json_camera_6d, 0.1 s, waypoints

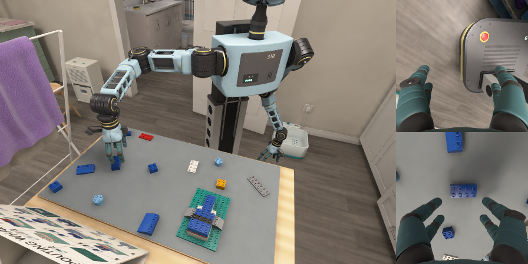R -312 79 842, -2 78 63, -16 -62 77, 70, tips 19 -43 131, 19 43 131, -19 43 131, -19 -43 131. L 471 187 1437, -19 80 56, -92 6 -39, 112, tips 19 66 131, 19 -66 131, -19 -66 131, -19 66 131. Base. Camera 1499, 3 -78 -62
{"right": {"position": [-0.312, 0.079, 0.842], "rotation": [-0.987, 0.087, -0.137, -0.161, -0.619, 0.768], "gripper": 0.070, "thumb": [0.019, -0.043, 0.131], "index": [0.019, 0.043, 0.131], "middle": [-0.019, 0.043, 0.131], "ring": [-0.019, -0.043, 0.131]}, "left": {"position": [0.471, 0.187, 1.437], "rotation": [0.350, 0.592, -0.726, -0.917, 0.060, -0.394], "gripper": 0.112, "thumb": [0.019, 0.066, 0.131], "index": [0.019, -0.066, 0.131], "middle": [-0.019, -0.066, 0.131], "ring": [-0.019, 0.066, 0.131]}, "base": [0.000, 0.000, 0.000]}

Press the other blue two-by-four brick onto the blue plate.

{"right": {"position": [-0.317, 0.086, 0.853], "rotation": [-0.985, 0.089, -0.148, -0.171, -0.620, 0.766], "gripper": 0.070, "thumb": [0.019, -0.043, 0.131], "index": [0.019, 0.044, 0.131], "middle": [-0.019, 0.042, 0.131], "ring": [-0.019, -0.042, 0.131]}, "left": {"position": [0.471, 0.188, 1.437], "rotation": [0.350, 0.593, -0.725, -0.917, 0.059, -0.394], "gripper": 0.112, "thumb": [0.019, 0.066, 0.131], "index": [0.019, -0.066, 0.131], "middle": [-0.019, -0.066, 0.131], "ring": [-0.019, 0.066, 0.131]}, "base": [0.000, 0.000, 0.000]}
